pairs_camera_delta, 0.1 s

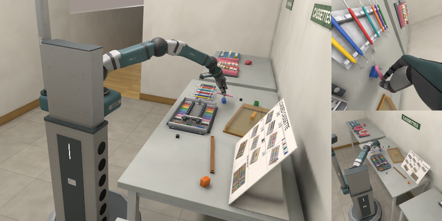R 367 -105 1736, 31 94 10, 47 -25 85, 0, tips 15 37 124, 16 57 125, 7 45 62. Base. Camera 656, 7 -91 -41

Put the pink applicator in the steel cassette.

position x=+0 y=+0 z=+0 rotation rx=-0.2 ry=+0.2 rz=+0.0 thumb thumb_x=+1 thumb_y=+7 thumb_z=-2 index index_x=+1 index_y=-6 index_z=-3 middle middle_x=+0 middle_y=+0 middle_z=+0 | base forward=-1 left=+0 turn_left=+0.0
